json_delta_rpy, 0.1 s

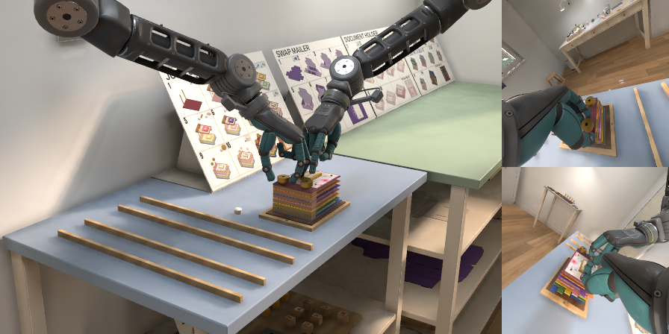R 182 -133 78, -5 15 -99, -26 95 16, 0, tips 33 78 95, 29 110 121, 5 40 64, -10 38 59. L 159 1 91, 0 2 -100, 70 71 1, 30, tips 15 -24 124, 24 -69 126, 6 -70 126, -10 -40 63. Base. Camera -704 787 496, 74 -60 -32, -63 -78 0

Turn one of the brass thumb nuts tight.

{"left": {"position": {"x": -0.3, "y": 0.0, "z": 0.5}, "rotation": {"roll": 0.0, "pitch": -0.2, "yaw": 10.4}, "grip": 0.30}}
